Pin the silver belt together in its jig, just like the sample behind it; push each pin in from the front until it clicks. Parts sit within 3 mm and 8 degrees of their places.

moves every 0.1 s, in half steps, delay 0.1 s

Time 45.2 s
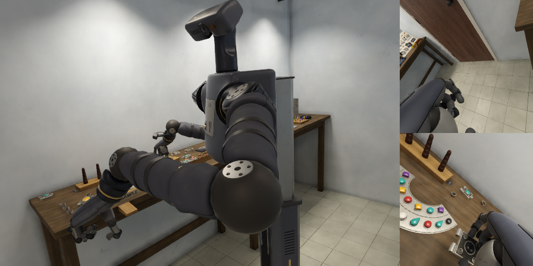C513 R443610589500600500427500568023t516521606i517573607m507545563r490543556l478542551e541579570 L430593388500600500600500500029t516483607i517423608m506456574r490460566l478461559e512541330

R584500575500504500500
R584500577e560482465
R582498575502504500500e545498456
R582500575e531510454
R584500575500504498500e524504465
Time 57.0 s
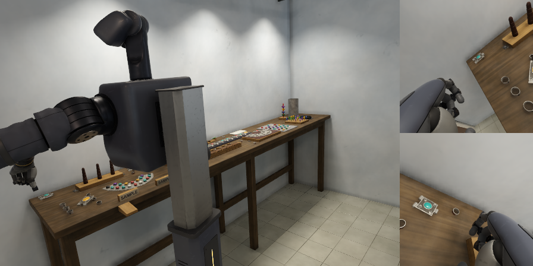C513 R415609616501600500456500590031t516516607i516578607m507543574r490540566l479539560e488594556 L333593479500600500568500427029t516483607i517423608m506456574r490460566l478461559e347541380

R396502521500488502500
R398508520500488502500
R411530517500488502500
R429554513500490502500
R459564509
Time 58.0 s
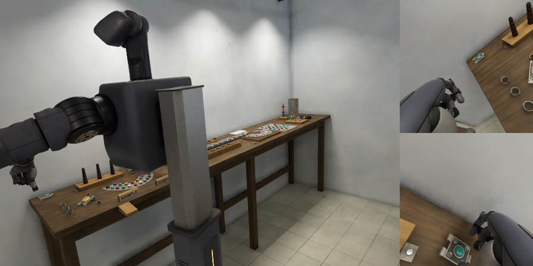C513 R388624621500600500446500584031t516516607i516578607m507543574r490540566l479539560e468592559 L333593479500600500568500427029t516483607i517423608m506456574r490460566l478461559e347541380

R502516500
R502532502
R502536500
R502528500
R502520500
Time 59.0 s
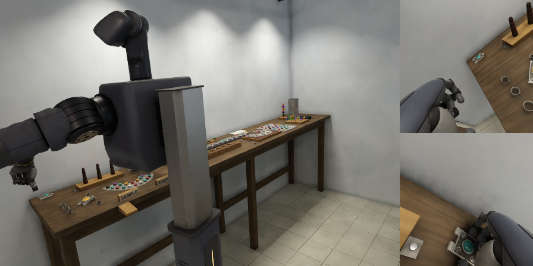C513 R388632621500600500446500584025t516519606i516574607m507543574r490540566l479539560e468593557 L333593479500600500568500427029t516483607i517423608m506456574r490460566l478461559e347541380

Rt500502500i500497500m500500499r500500499l500501499
Rt500505499i500495499m500500497r500500497l501500497
Ri501495499l501501497
Rt501506499i501494499m500500497r500500497
Rm500500497r500500497l501500498
Rm500500497l500500498
R500496500t500507498i501493498m500500497r500500497l500500498
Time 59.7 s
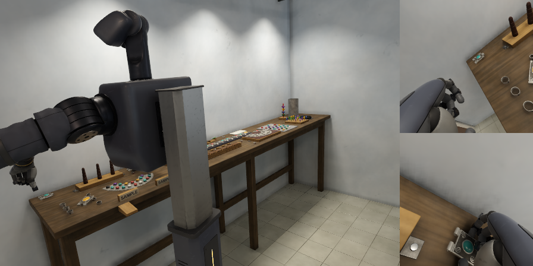C513 R388632621500600500446500584023t517520606i517573607m507543569r490540561l479540556e468593557 L333593479500600500568500427029t516483607i517423608m506456574r490460566l478461559e347541380

R500470500
R502440502m500500497r500501497l500501498
R517414504
R537408506500498500500m500500497l500501498
R568428510500496500500m500501498r499501498
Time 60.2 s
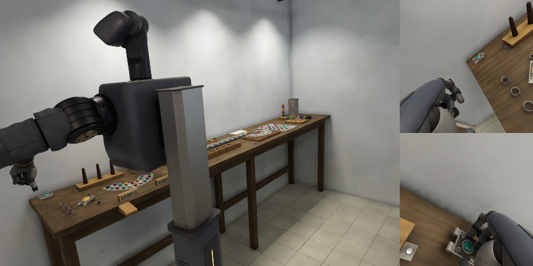C513 R390618621500600500446500584023t516521606i517573607m507543565r491541558l479541553e470591561 L333593479500600500568500427029t516483607i517423608m506456574r490460566l478461559e347541380

R592456515500494500500
R607480517500494500500
R611494519498494500500
R611500519498494500500
R609498519500494500500
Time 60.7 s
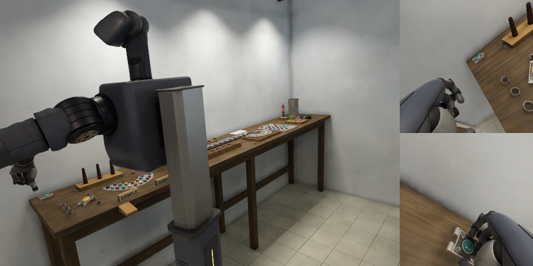C513 R419610626499600500441500581023t516521606i517573607m507544563r490542556l478541552e493590561 L333593479500600500568500427029t516483607i517423608m506456574r490460566l478461559e347541380

R609500517500496498500
R611500517500496498500
R611500517500494500500
R611500517500494500500
R609500517500494500500
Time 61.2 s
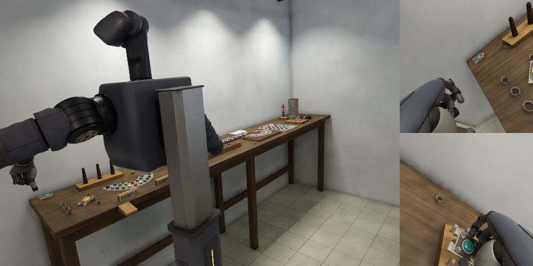C513 R446610630500600500438499578023t516521606i517573607m507544563r490542556l478541552e515586556 L333593479500600500568500427029t516483607i517423608m506456574r490460566l478461559e347541380

R609500519
R609500517500496498500
R609500517500494498500
R611500519500494500500
R611502517498494500500
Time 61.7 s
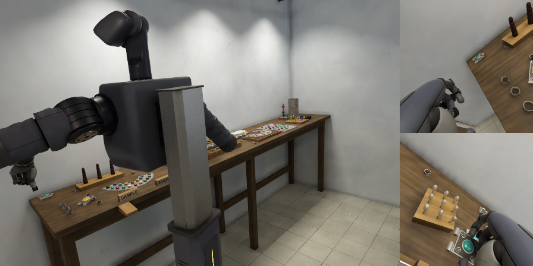C513 R475610635500600501434499575023t516521606i517573607m507544563r490542556l478541552e528581549 L333593479500600500568500427029t516483607i517423608m506456574r490460566l478461559e347541380

R603512516
R590526515500496498500
R559542509
R529550505
R506534501
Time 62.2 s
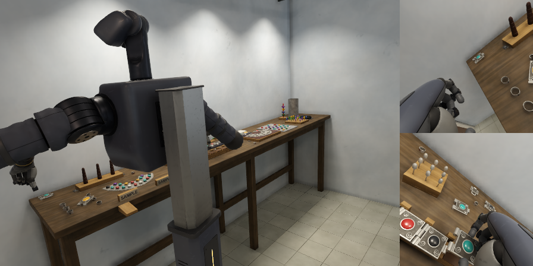C513 R498616639500600500431500573023t516521606i517573607m507544563r490542556l478541552e532579547 L333593479500600500568500427029t516483607i517423608m506456574r490460566l478461559e347541380

hold
R500500498
R500500498500498500500
hold
R500500500500500500500
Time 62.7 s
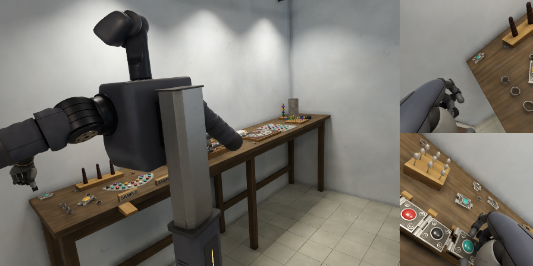C513 R498619639500600500431500572023t516521606i517573607m507544563r490542556l478541552e532580546 L333593479500600500568500427029t516483607i517423608m506456574r490460566l478461559e347541380

hold
R502504500498502502500
R504512498499502506500
R502514498498500504500
R500512500
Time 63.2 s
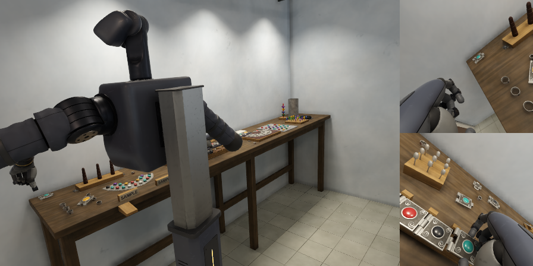C513 R499622638497600499431499573023t516521606i517573607m507544563r490542556l478541552e531581546 L333593479500600500568500427029t516483607i517423608m506456574r490460566l478461559e347541380

R500508502500500500500
R500510500
R500508498
R500506500
R500504500
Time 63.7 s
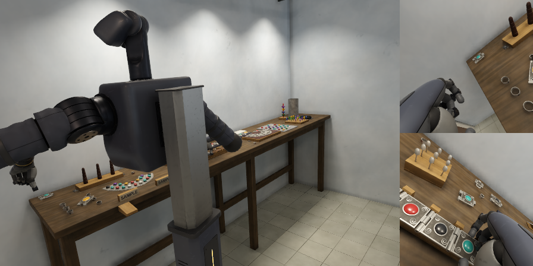C513 R499624639497600499431499573023t516521606i517573607m507544563r490542556l478541552e530581546 L333593479500600500568500427029t516483607i517423608m506456574r490460566l478461559e347541380

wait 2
Rt500503499i500496499
Rt500500501i500499500
Rt500498500i500501500
Rt499497500i500502500
Rt498497500i500503500
